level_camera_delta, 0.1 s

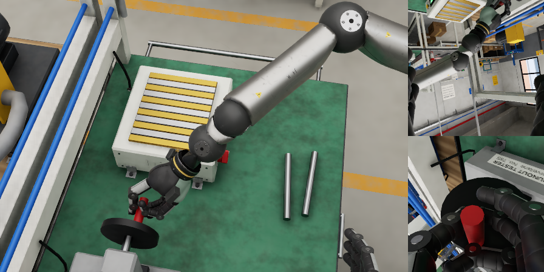R -157 1041 484, -65 70 -30, 75 64 -14, 1, tips 0 -12 145, 23 10 147, 0 7 145, -23 -22 98. L 155 761 264, -49 50 72, -87 -23 -43, 126, tips 0 76 145, 23 -74 147, 0 -74 147, -23 -74 147. Camera 1287, -1 84 55, 100 1 0

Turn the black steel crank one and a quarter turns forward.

R519521497500500499505t500503500i500500500m500507503r500500500 L500500499500500500500
